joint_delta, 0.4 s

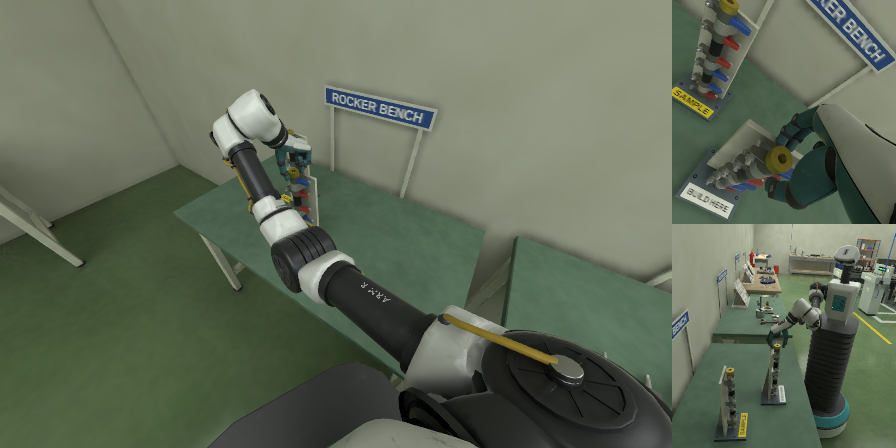R joints 65 -15 58 -43 -102 55, 651 -184 333, 1 1 -100, 51 -86 0, 40, tips 15 19 124, 23 74 126, 6 74 125, -10 41 65, -21 40 59. Torso joints 340. Base. Head -26 44. Camera 87 -38 702, 62 -32 -72, -44 -90 2

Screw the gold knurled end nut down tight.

R441546682723549073501t500499500i500500500m500500500r500500500l500499500 B500500500 E501500
